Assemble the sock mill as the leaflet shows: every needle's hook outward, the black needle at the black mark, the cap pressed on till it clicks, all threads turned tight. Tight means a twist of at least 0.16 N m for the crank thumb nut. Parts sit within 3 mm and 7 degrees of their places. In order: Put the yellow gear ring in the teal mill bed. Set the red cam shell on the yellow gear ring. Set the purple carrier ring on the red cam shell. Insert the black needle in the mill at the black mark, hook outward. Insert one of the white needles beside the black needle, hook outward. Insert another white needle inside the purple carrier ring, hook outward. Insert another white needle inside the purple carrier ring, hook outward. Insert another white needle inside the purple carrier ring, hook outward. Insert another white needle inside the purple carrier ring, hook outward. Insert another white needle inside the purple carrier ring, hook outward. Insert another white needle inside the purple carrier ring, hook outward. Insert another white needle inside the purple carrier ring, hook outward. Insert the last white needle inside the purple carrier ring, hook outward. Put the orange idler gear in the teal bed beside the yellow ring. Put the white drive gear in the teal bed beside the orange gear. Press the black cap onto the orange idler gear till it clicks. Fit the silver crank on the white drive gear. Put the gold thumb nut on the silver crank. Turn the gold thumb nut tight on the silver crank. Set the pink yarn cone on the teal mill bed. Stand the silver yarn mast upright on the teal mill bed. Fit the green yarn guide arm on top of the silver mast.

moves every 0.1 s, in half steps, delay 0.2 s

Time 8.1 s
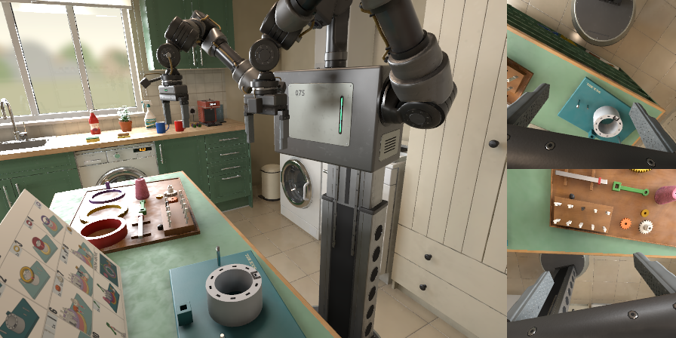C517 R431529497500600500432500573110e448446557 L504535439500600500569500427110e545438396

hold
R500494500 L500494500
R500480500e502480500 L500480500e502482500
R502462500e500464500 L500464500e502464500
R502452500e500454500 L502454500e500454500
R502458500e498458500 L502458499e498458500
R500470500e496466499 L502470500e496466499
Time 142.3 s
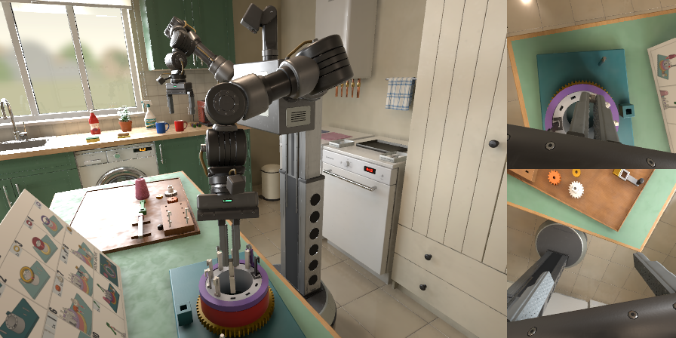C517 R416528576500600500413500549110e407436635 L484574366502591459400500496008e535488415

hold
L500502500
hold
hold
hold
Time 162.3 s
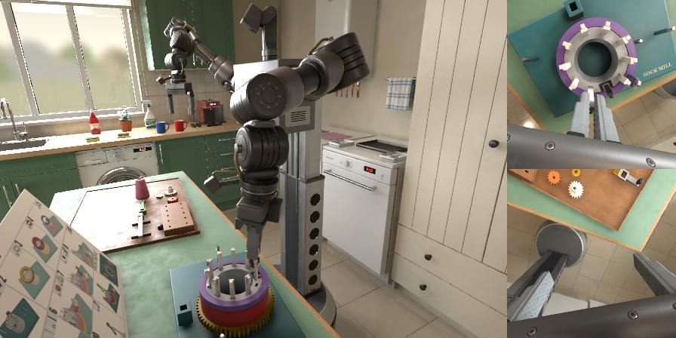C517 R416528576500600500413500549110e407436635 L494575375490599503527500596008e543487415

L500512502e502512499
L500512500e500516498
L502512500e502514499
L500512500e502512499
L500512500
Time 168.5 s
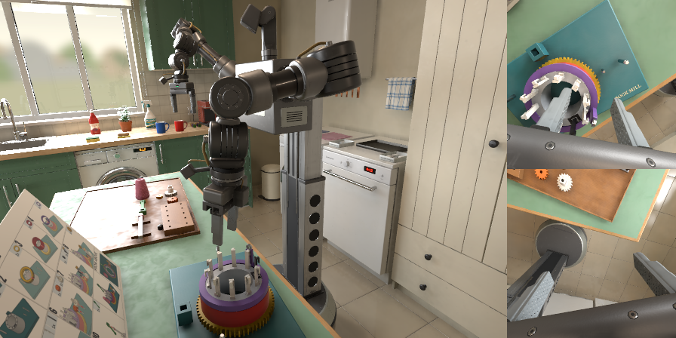C517 R417528586500600500417500557110e413436645 L478575395490599504539500592055e540490414

L443518604501508502500
L441518611501510502500e448500502
L441518611502510500500e437496504
L440520613502510500500e426498507
L441520611502508500500e422504510
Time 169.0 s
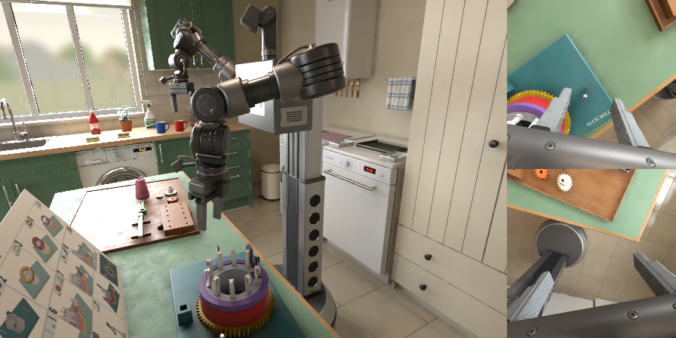C517 R417528586500600500418500557110e413436645 L465579419489599505546500589055e532491414

L440520613501508502500e414506517
L441518611501508502500
L438518613501510502500
L441518611501510502500
L440520613501510502500
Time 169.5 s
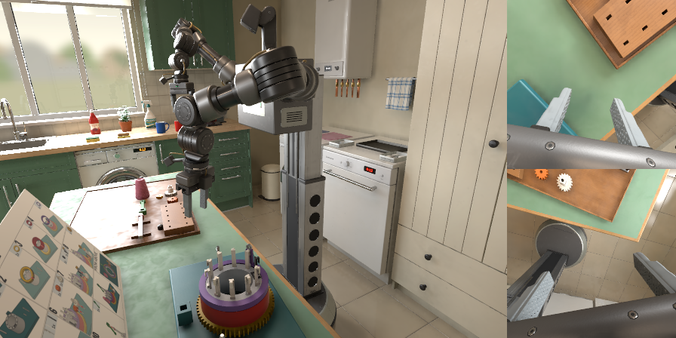C517 R417528586500600500417500557110e413436645 L450584447489599507552500586055e511491417

L441520611501508502500e397512552
L441520611502508500500
L441518609502508500500
L441518611501510502500
L440518613501510502500
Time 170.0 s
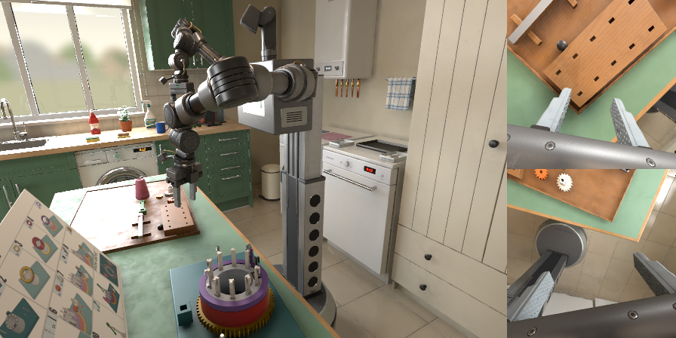C517 R417528586500600500417500557110e413436645 L436589475489599509558499581055e485495429

L443520610501510502500
L441518609501508502500
L442518608501508502500e427516592
L444516606501508502500
L455514588500508502500
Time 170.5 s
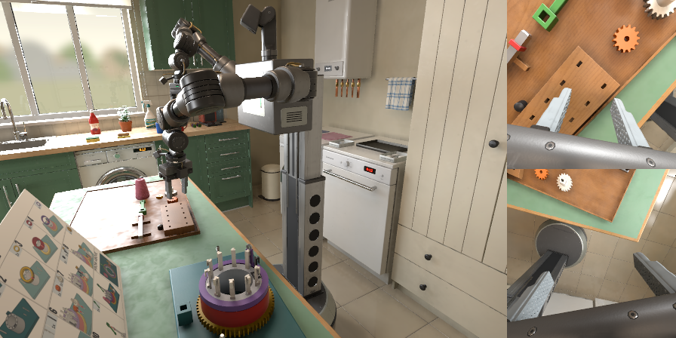C517 R417528586500600500418500557110e413436645 L421594503488599511565499576055e464500448

L465512570500506502500
L472508549501504502500
L482506535501502502500
L490502518
hold
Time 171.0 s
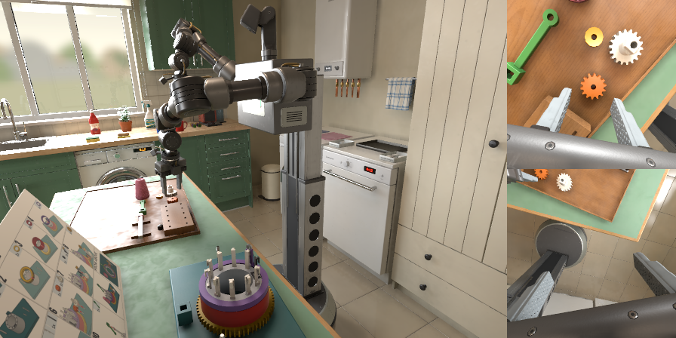C517 R417528586500600500417500557110e413436645 L411597522488599512569500573055e452504467

hold
L500500500
hold
L500514498
L500536498
L500554498
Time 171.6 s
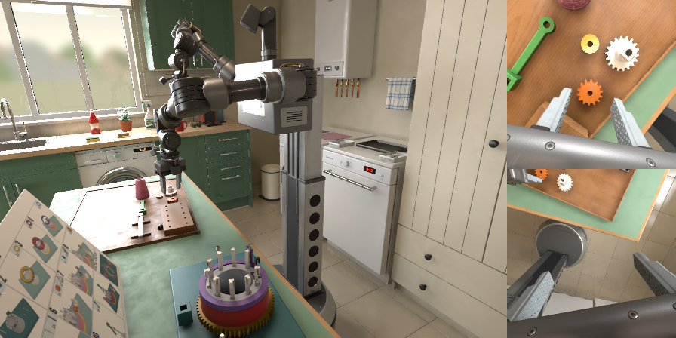C517 R417528586500600500417500557110e413436645 L410597524487598512569500573055e451504469

L500556498
L500542500500500500460
L502524500500500500460
L500506500500500500460
L500500500500500500462
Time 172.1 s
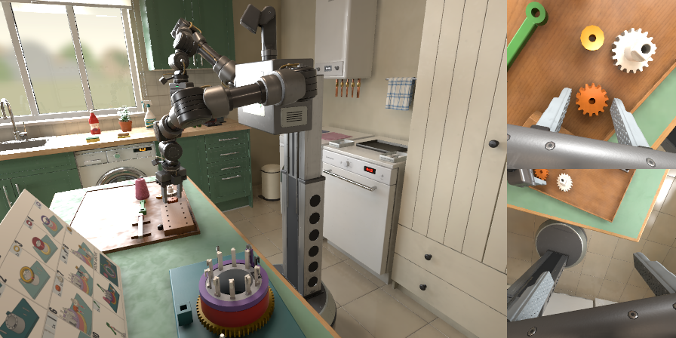C517 R417528586500600500418500557110e413436645 L410608523488599512569500573052e451512471

hold
hold
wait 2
L503472497500498500500
L507446487500492498500
L525436455501472496500
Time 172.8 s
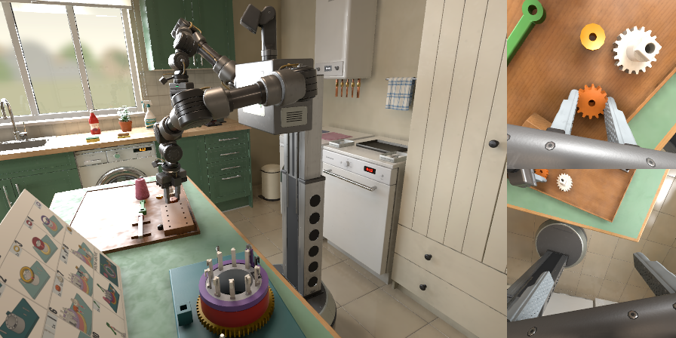C517 R417528586500600500417500557110e413436645 L410609523488599512569500573034e451513471

L546450418500450490500
L558464394501434488500
L560474387501430488500e553480416
L562480385498428489500
L562480387498428489500
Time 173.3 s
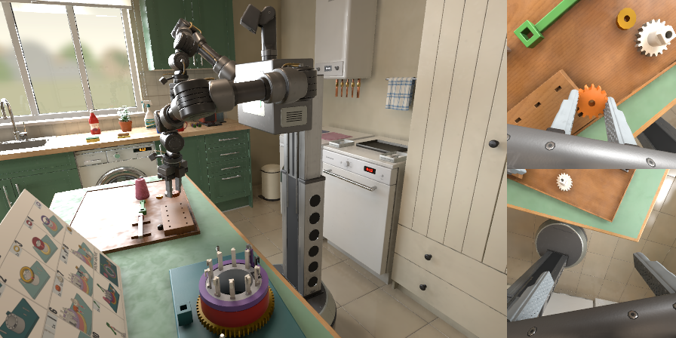C517 R417528586500600500418500557110e413436645 L417597510489599509544497590034e457505458

L563482390498428491500
L561482389498428491500
L562482387496428493500e572468437
L562482385496428493500e571456445
L562480387495430495500
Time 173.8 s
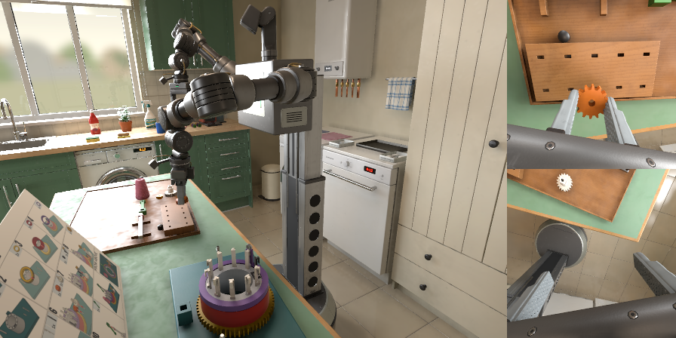C517 R417528586500600500418500557110e413436645 L432592482493600502483496599034e474502437

L561480389495430497500
L561482389495428497500e578472459
L559482389494428499500e579466463
L559480389492430498500
L561480389492430500500
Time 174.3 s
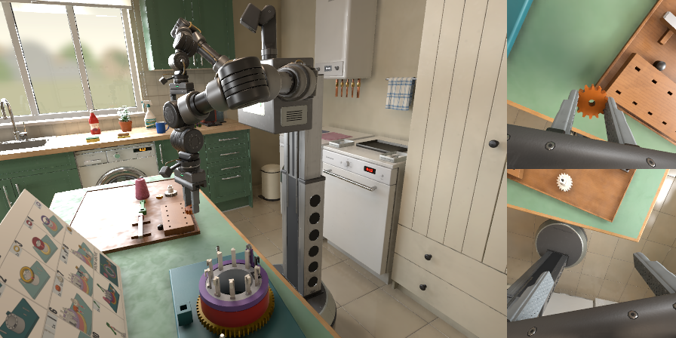C517 R417528586500600500417500557110e413436645 L448588453498600496428501570034e494494424

L561480389492428500500
L561482389491428502500e568480483
L562486387489428502500e567478485
L561498389489430504500e560496488
L554528402489438504500e544522490
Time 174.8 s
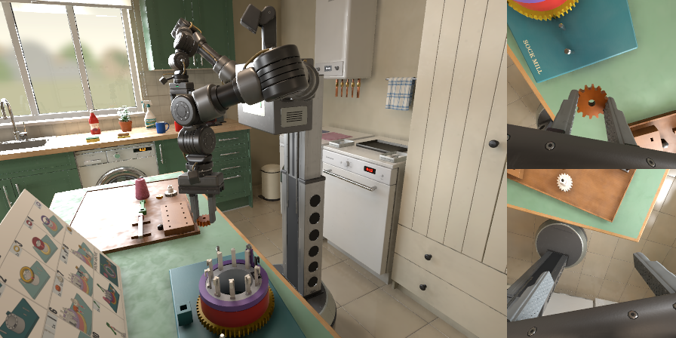C517 R417528586500600500417500557110e413436645 L463583425502599490401504515034e514490417

L544558416491448504500e529542492
L526576449493468503500e509544496
L512574474496484501500
L503546495
hold
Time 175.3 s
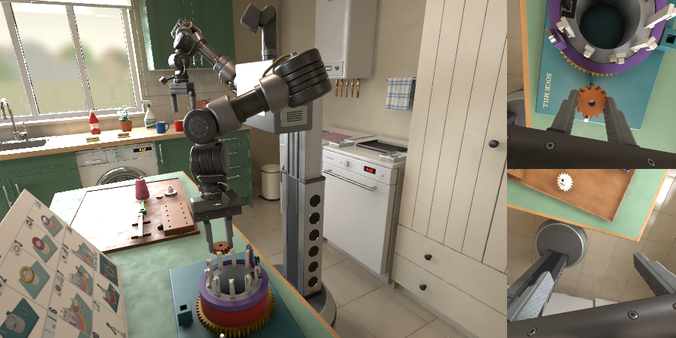C517 R417528585500600500418500557110e413436645 L475591403506599484406500466034e524495414

L499500504
hold
hold
hold
hold
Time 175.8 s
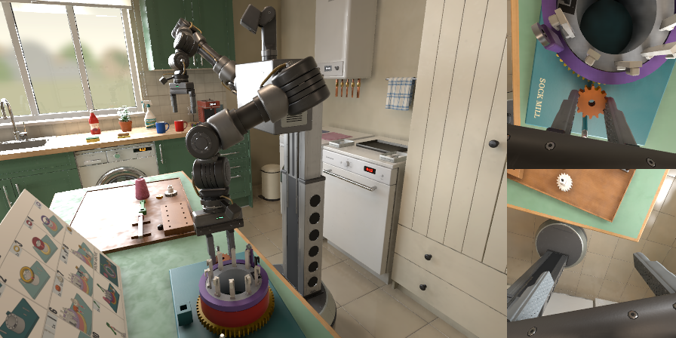C517 R417528586500600500418500557110e413436645 L475597402506598483407500464034e523498414

hold
hold
L500502500
L498506501500502500500
L498510501
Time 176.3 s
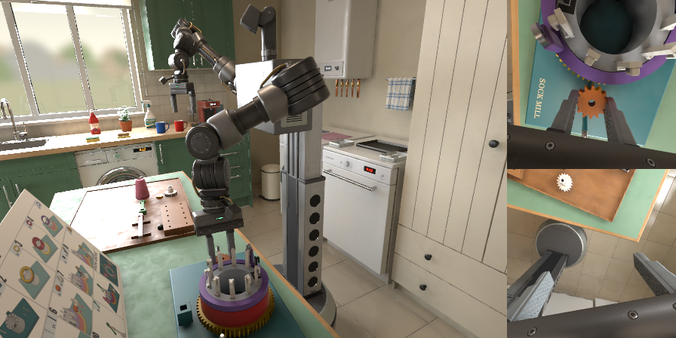C517 R417528586500600500417500557110e413436645 L475597402506598483407500465034e523498414

L498512501500502500500
L500512500
L500512500
L500512500
L500512500
